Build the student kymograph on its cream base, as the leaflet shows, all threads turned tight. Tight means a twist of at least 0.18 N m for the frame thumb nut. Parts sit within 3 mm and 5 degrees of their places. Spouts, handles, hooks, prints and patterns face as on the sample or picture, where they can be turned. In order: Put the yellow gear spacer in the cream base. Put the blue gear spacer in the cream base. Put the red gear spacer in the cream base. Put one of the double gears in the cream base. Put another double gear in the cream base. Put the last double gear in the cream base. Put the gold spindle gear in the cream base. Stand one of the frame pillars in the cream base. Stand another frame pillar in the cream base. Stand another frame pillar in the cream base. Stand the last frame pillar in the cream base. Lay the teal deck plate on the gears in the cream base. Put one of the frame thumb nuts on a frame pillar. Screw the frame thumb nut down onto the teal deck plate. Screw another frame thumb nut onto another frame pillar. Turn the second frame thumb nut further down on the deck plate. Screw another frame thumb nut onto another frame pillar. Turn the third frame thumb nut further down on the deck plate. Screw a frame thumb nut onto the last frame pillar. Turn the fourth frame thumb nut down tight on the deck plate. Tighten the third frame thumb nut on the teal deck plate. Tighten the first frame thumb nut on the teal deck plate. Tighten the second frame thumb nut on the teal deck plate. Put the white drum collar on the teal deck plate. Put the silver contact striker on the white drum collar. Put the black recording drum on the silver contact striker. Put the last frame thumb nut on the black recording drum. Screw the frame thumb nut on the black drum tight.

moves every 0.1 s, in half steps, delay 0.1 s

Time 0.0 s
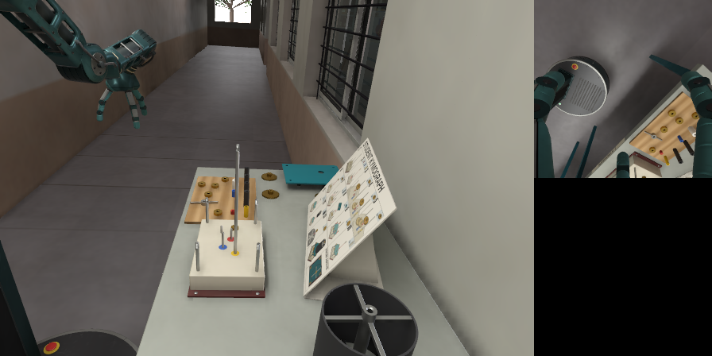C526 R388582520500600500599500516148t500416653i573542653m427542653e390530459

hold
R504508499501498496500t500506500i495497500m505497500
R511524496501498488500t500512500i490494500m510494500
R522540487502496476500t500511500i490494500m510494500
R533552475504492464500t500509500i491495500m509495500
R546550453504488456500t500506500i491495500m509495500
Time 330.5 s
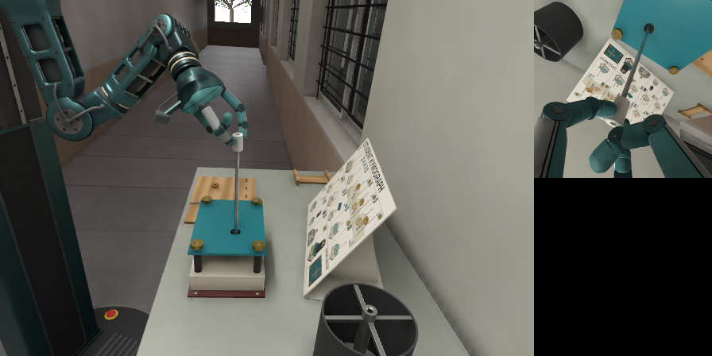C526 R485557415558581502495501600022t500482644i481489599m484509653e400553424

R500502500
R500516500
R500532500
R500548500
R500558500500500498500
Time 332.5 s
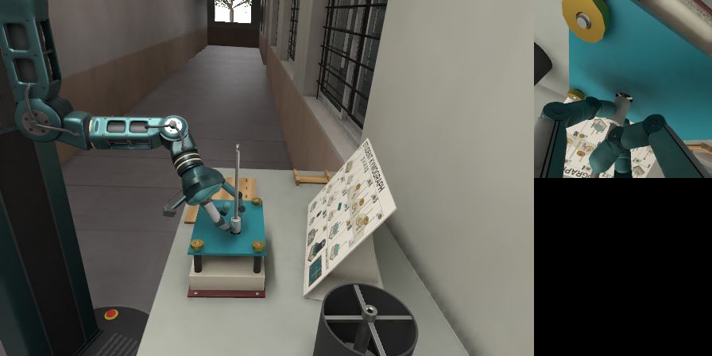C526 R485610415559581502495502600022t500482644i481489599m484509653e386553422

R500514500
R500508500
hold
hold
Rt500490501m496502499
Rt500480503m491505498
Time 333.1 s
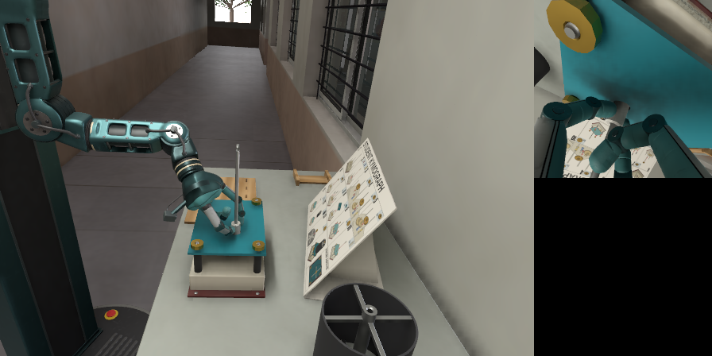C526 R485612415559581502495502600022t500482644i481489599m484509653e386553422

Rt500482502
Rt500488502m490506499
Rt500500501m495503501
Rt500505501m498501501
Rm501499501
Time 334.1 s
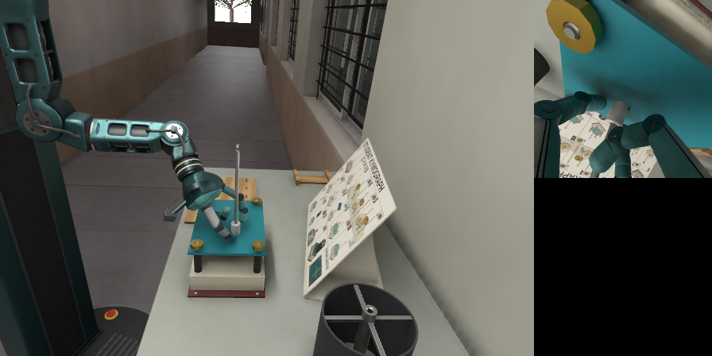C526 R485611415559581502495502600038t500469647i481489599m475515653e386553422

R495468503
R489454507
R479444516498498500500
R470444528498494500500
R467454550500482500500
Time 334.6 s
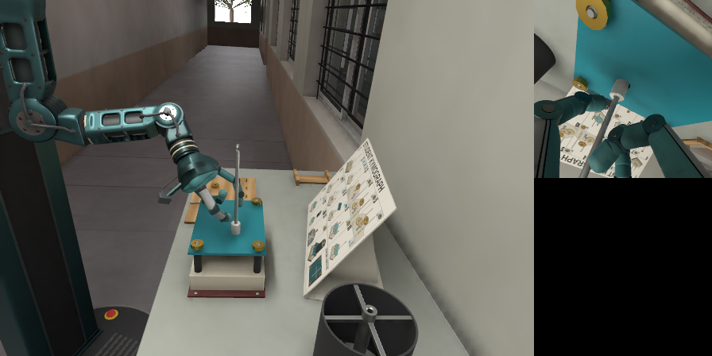C526 R481600417559581502494503600037t500469647i481489599m475515653e383553421

R472470569500470500500
R478488586498456499500
R482504600496446499500
R481516604496442501500
R474524601498442500500
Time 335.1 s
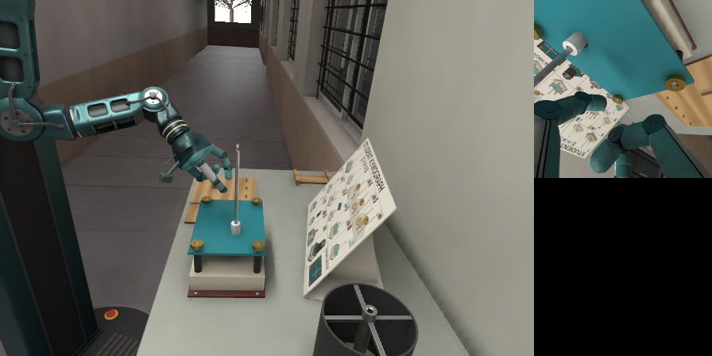C526 R474596443553581523454506589037t500469647i481489599m475515653e376552416

R468536595498444500500
R463546592498446500500
R460554586498450500500
R459560581500454500500
R456564579500458500500
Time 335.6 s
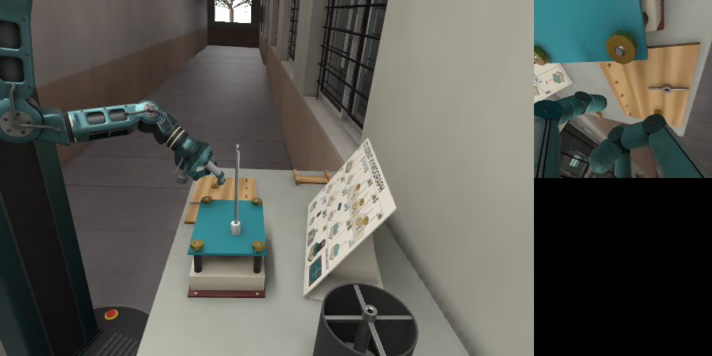C526 R465607465539582541421508560037t500469647i481489599m475515653e376552413

R455566575498462500500
R461566566498468500500
R469562555500474502500
R478548536500484502500
R488532518500492500500
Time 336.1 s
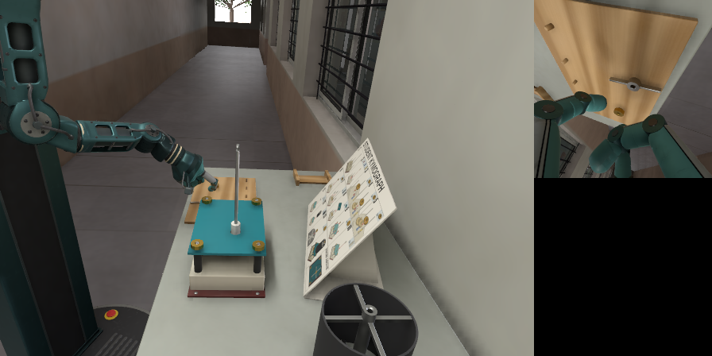C526 R454624483525583550406508534037t500469647i481489599m475515653e381553415

hold
R500504500
hold
hold
Rt500488501m502499500
Rt500502500
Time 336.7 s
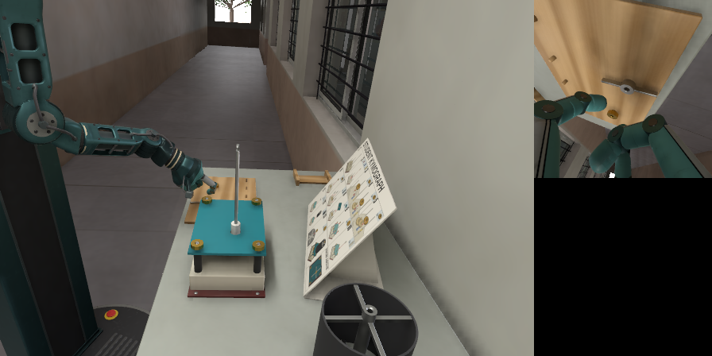C526 R453627484524583550406508532039t500467648i481489599m475514653e383553416

hold
Rt500508499
hold
hold
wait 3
R498510500
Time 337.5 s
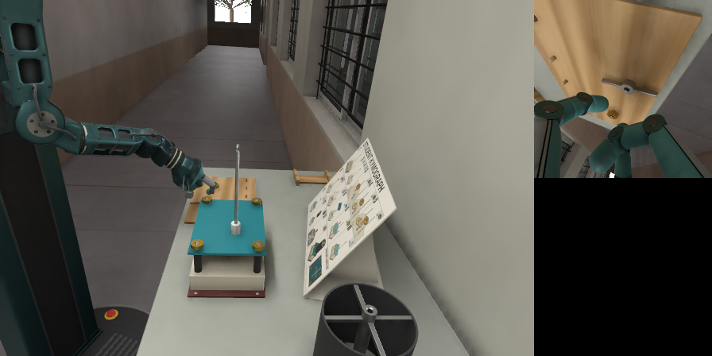C526 R453627484524583550406508532035t500471647i481489599m477514653e383553416

R498522500
R500534500500500502500
R500542500
R500540500
R500534500
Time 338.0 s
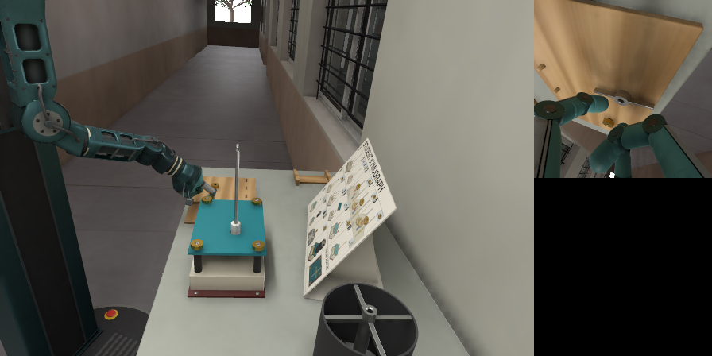C526 R453635484524583550406507533035t500471647i481489599m477514653e386553420

R500522500
R500514500
hold
Rt500501498
Rt500501496
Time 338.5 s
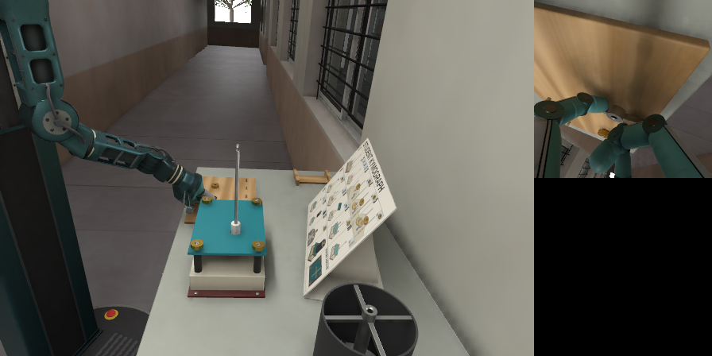C526 R453639484524583550406507533034t500472647i481489599m477514653e387553421

Rt500499497
R500500500t500509497m509495500
Rt500509501m511494500
Rt500507502m510494500
Rt500502503
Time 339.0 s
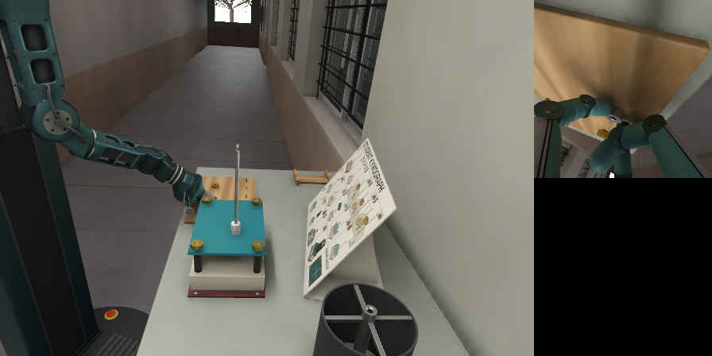C526 R453639484524583550406507532025t500479643i481489599m482510653e387553422

Rt500503501m508495498
Rt500506498m511494496
Rt500508495m514492494
Rm516491492
R500504500500500500500t500507495m517490490
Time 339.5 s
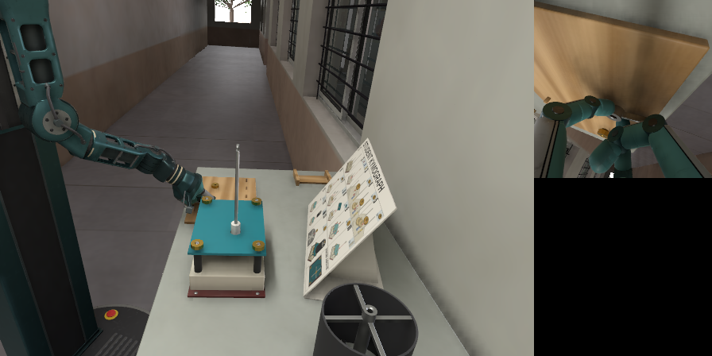C526 R453639484524583551406507533022t500480646i481489599m485509654e387553421

Rt500507495m518490490
Rm518490489
Rt500508494m518490489
Rt500510494
R499502496t500512493m518490489
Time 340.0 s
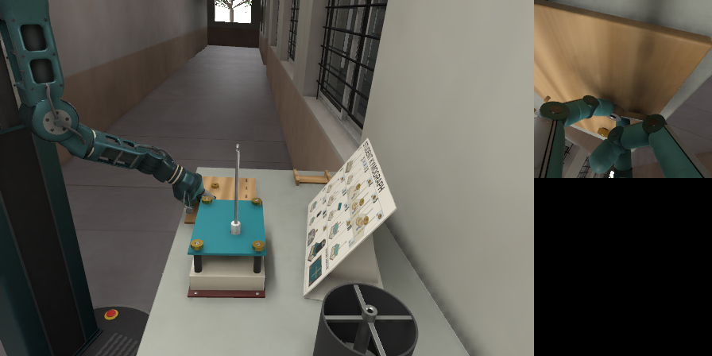C526 R453639485524583551406507532021t500479645i481489599m488507653e387553422

R499494496t500514492
R500482498
R502462500
R501448498500502500500
R506436490500508500500
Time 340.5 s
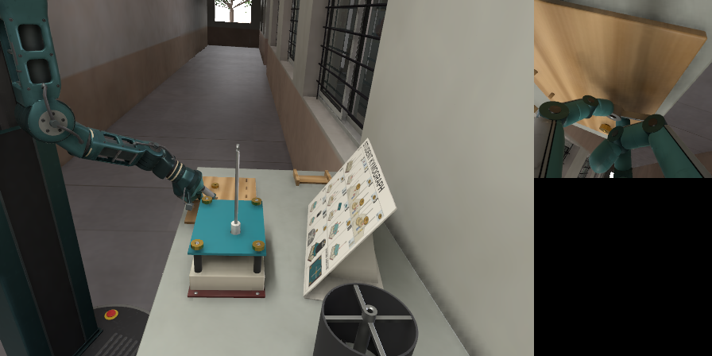C526 R453633484524583550406507533021t500479645i481489599m488507652e384553418

R510428481500514500500
R516422467500524500500
R524418457500534500500
R526416450500540500500
R529416445500544500500
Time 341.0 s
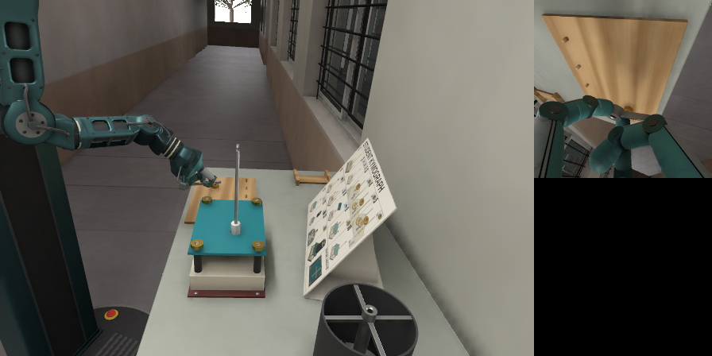C526 R457615477532583545413507549021t500479645i481489599m488507652e379553413

R531418443500546500500
R530418441500546500500
R532418438500546500500
R531420436498544499500
R531424434498536499500
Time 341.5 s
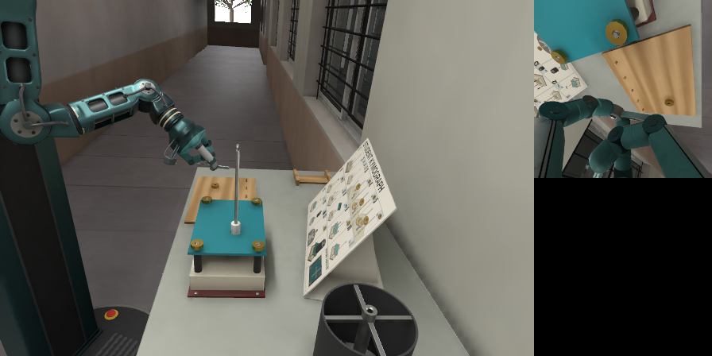C526 R466591459548583527443506582021t500479645i481489599m488507652e380553415

R533422434500530500500
R534422431500524500500
R534424431498520499500
R532424432498520499500
R532424432498520500500
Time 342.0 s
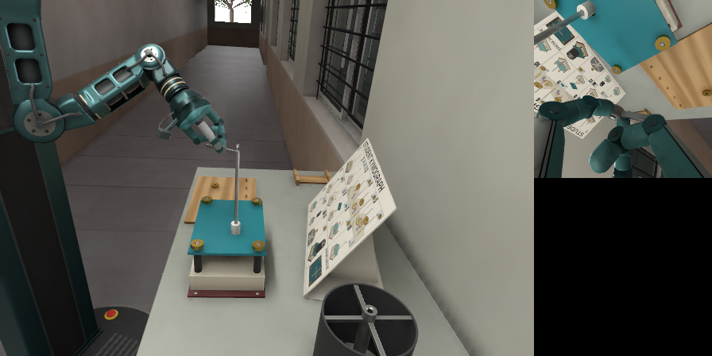C526 R474570441553583515464507593021t500479645i481489599m488507652e387553422

R532430430498522500500
R531440428500524500500
R529458429500530500500
R526478432498532499500
R518494448498526499500
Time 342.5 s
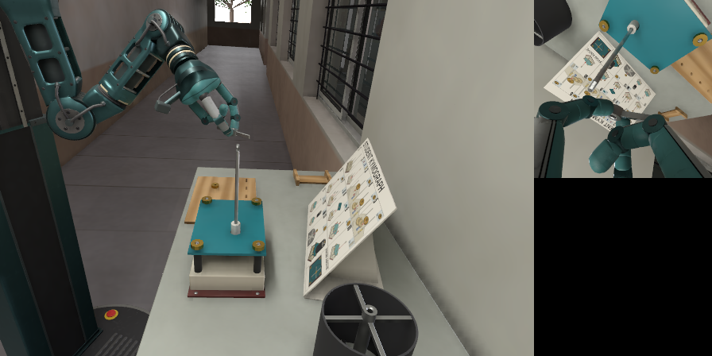C526 R482555421555583502487506599021t500479645i481489599m488507652e402552426

R510502466498518500500
R504502484500510500500
R501500496
hold
hold
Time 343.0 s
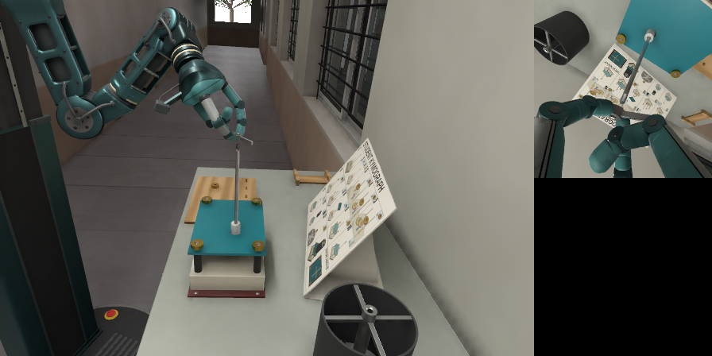C526 R484555415555583495498507600021t500479645i481489599m488507652e404552425

R501504504
R500508506498502500500
R500512508
R500512508500500498500
R499512504
R498512500
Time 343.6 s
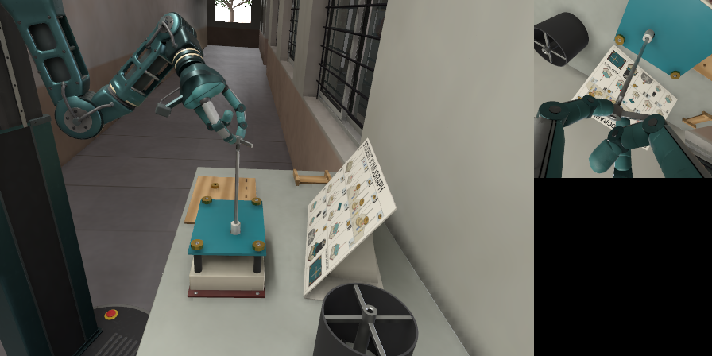C526 R484557417556583494499508600021t500479645i481489599m488507652e402552426

R500512498
R500512498
Rt500504501m500500501
Rt500508499
Rt500511496m498501501
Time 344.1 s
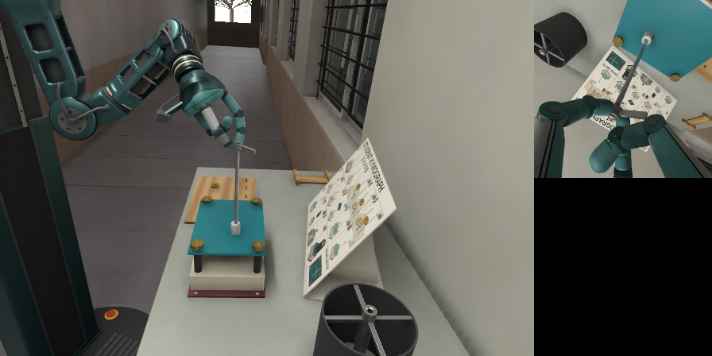C526 R484560416556583494499508600021t500478645i481489599m489507652e400553425

Rt500513493
R502502501t500511493m502499498
R503514503500500500500t500508494m506497496
R503528505
R504546507502502500500
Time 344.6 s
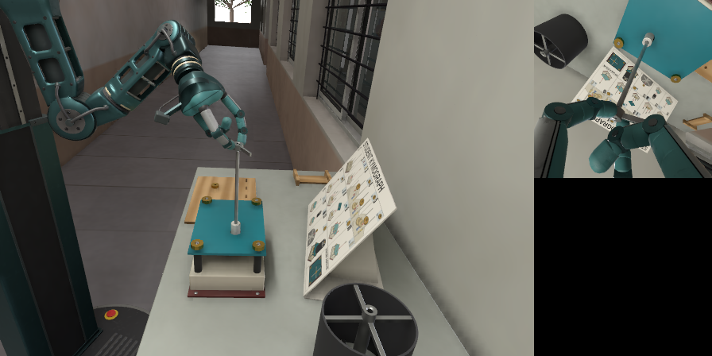C526 R484561415555583494499508600022t500483644i481489599m483510654e400553425

R503558505502504500500
R503560505500506500500
R504562507500510500500
R504560507500516500500
R504560509500522500500
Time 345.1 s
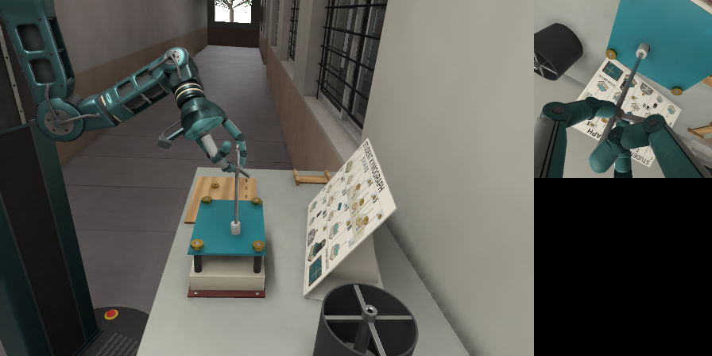C526 R484576416555583490507507600022t500482644i481489599m484509653e394553424

R506562509500526500500
R508560508502530500500
R508560508502538500500
R511560510502542500500
R511560510500546500500
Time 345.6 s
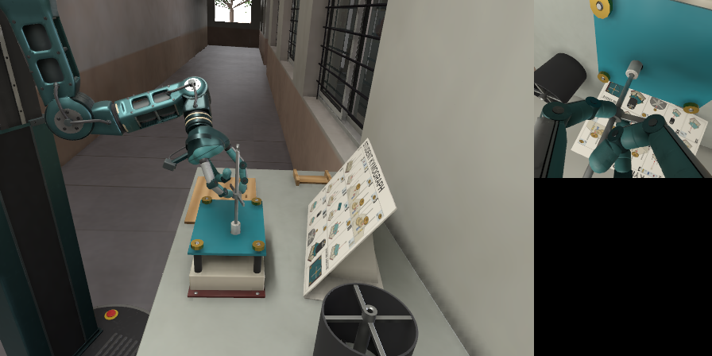C526 R485591417551583477531507595022t500482644i481489599m484509653e399553426

R513556509500546500500
R510546506500536500500
R507534504502522500500
R507524502
R505514503
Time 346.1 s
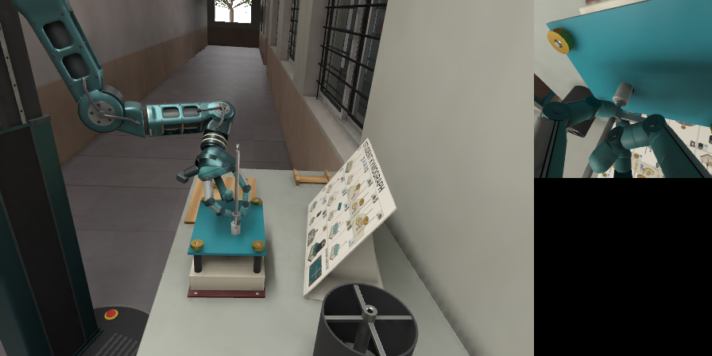C526 R486604417540583461562507578022t500482644i481489599m484509653e412549431

R505508503500500500500
R505504503500500500500
hold
hold
Rt500481504m489506499
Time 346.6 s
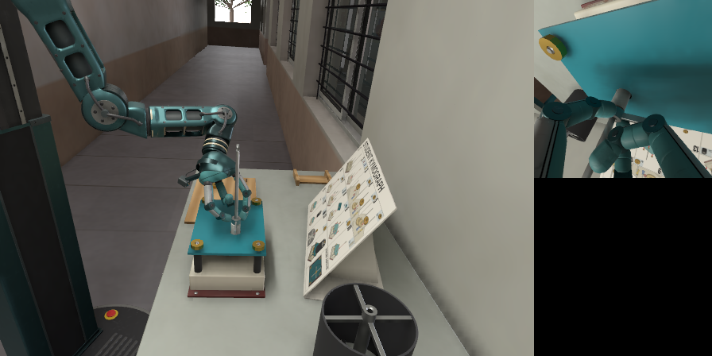C526 R486606417539583460563508577022t500482644i481489599m484509653e413549432

Rt500481502m491505498
Rt500483501m491505498
Rt500496501m495503500
Rt500504501m499500501
Rt500507501m501499501
